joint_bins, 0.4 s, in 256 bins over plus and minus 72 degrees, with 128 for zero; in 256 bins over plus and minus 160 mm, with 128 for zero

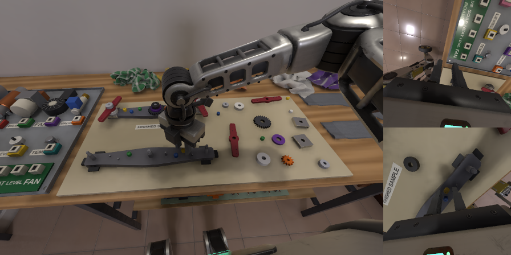R joints 97 20 -107 111 -89 75 -45, 358 -29 896, 0 0 -100, -72 -70 0, 26. L joints 93 97 -78 119 -83 103 -73, 301 429 1014, 0 0 -100, 100 -10 0, 24. Torso joints 398. Base. Head -10 49. Camera 116 -13 1268, 64 -11 -76, -17 -99 0

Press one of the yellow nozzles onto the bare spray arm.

127 128 127 128 126 127 128 60 128 128 128 128 128 128 128 56 128 128 128 128 128 128
